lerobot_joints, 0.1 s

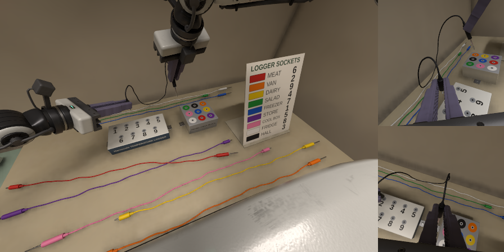R joints 126 33 -112 102 -87 65 57, 561 -118 1071, 50 10 -86, 19 -98 0, 12. L joints 98 56 -111 112 -103 8 12, 556 65 1001, 54 -75 -39, -81 -58 0, 12. Torso joints 338. Base. Camera 143 -26 1303, 61 -22 -76, -34 -94 0
{"right_j1.pos": 126.4, "right_j2.pos": 33.3, "right_j3.pos": -112.3, "right_j4.pos": 101.9, "right_j5.pos": -86.6, "right_j6.pos": 65.4, "right_j7.pos": 57.2, "right_grip.pos": 9, "left_j1.pos": 98.2, "left_j2.pos": 55.8, "left_j3.pos": -111.4, "left_j4.pos": 112.5, "left_j5.pos": -103.0, "left_j6.pos": 7.9, "left_j7.pos": 12.0, "left_grip.pos": 9, "t1.pos": 337.6, "forward.pos": 0.0, "left.pos": 0.0, "turn_left.pos": 0.0}

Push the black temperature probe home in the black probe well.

{"right_j1.pos": 127.9, "right_j2.pos": 34.5, "right_j3.pos": -114.6, "right_j4.pos": 106.4, "right_j5.pos": -93.6, "right_j6.pos": 64.4, "right_j7.pos": 67.5, "right_grip.pos": 0, "left_j1.pos": 83.3, "left_j2.pos": 57.2, "left_j3.pos": -98.9, "left_j4.pos": 112.3, "left_j5.pos": -120.7, "left_j6.pos": 9.6, "left_j7.pos": 22.1, "left_grip.pos": 0, "t1.pos": 337.6, "forward.pos": -0.1, "left.pos": 0.0, "turn_left.pos": 0.0}
